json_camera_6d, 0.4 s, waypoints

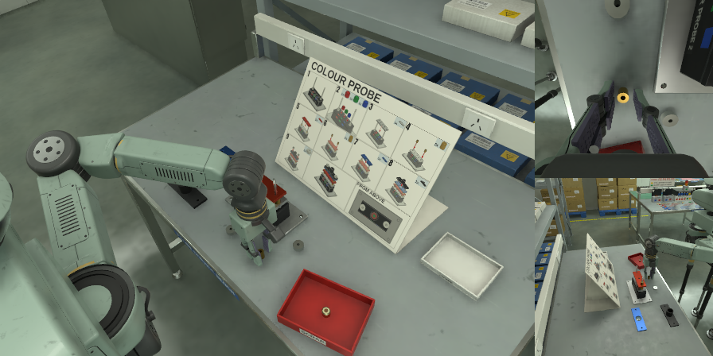R -15 164 954, 11 69 72, 75 -53 40, 28. Base. Camera 820, -11 -69 -72
{"arm": {"position": [-0.015, 0.164, 0.954], "rotation": [-0.656, -0.491, 0.574, 0.747, -0.533, 0.398], "gripper": 0.028}, "base": [0.000, 0.000, 0.000]}

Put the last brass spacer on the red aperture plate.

{"arm": {"position": [-0.015, 0.167, 0.957], "rotation": [-0.656, -0.490, 0.574, 0.746, -0.534, 0.398], "gripper": 0.010}, "base": [0.000, 0.000, 0.000]}
